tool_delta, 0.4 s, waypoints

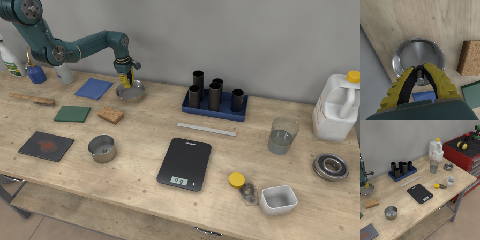R -286 748 980, 0 100 0, -28 0 -96, 15. Base. Camera 824, -4 72 70, 100 5 0

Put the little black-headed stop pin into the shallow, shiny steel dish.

R498495500500500500496
